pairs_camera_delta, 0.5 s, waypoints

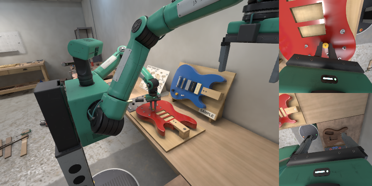R 278 -56 354, 6 91 41, 49 33 -80, 110. L 111 121 1079, 6 91 41, -98 14 -16, 20. Base. Camera 655, -6 -91 -41

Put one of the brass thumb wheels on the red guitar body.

R: position x=+0 y=+0 z=+0 rotation rx=+0.0 ry=+0.0 rz=-0.1 | L: position x=+1 y=+7 z=+3 rotation rx=-0.2 ry=+0.8 rz=+0.2 grip=-20 | base forward=+0 left=+0 turn_left=+0.0
